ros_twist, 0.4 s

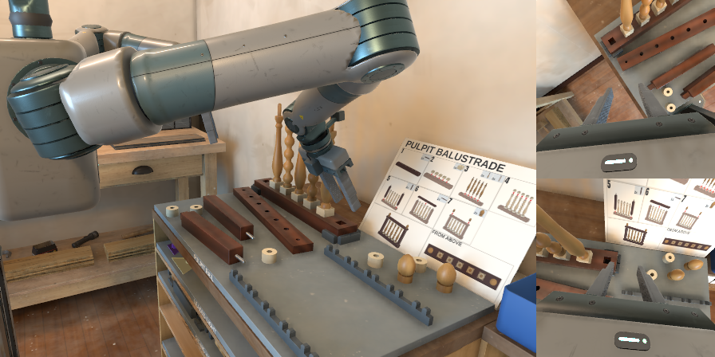R 676 -147 147, 54 0 -84, 1 -100 0, 54. L 539 358 217, 23 -12 -97, -42 -91 1, 60. Base. Camera 32 -869 497, 48 82 -30, 87 -50 3

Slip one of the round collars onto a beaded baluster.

right_twist: {linear: {x: 0.030, y: -0.185, z: -0.117}, angular: {x: 0.00, y: 0.34, z: -0.01}}
right_gripper: {position: 0.054}
left_twist: {linear: {x: 0.000, y: -0.001, z: 0.000}, angular: {x: 0.00, y: 0.00, z: 0.00}}
left_gripper: {position: 0.060}
cmd_vel: {linear: {x: 0.000, y: 0.000}, angular: {z: 0.000}}
